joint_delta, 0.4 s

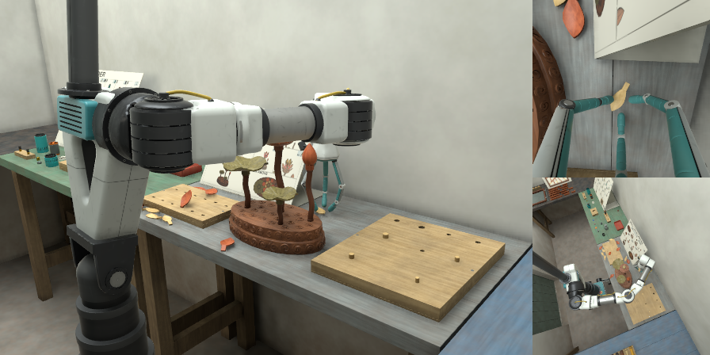R joints 94 15 -94 57 -89 85 -115, 673 -9 21, -3 1 -100, 92 -39 -3, 33, tips 0 -23 200, 20 12 200, -20 11 200. Torso joints 249. Base. Camera -327 -885 543, 63 71 -31, 74 -67 -4

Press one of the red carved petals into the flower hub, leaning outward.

R495500498499497494499501t500501499i500500500m500500500
